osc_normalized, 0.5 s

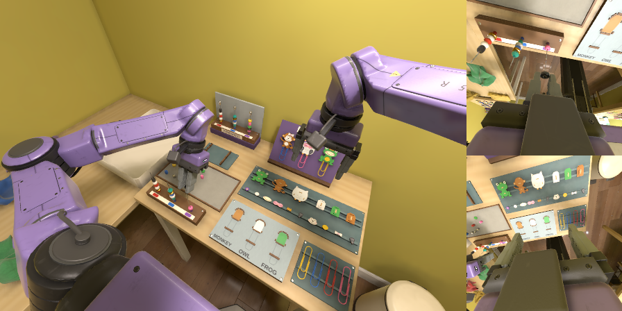R 488 39 286, 0 0 -100, 0 -100 0, 94. L 333 340 149, -42 -1 -91, 2 -100 0, 18. Base. Camera 118 42 653, 57 36 -74, 53 -85 0

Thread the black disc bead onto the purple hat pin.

[0.000, 0.000, 0.000, 0.000, 0.000, 0.000, -1.00, -0.080, -0.003, -0.010, 0.000, 0.000, 0.000, 0.70, 0.000, 0.000, 0.000]
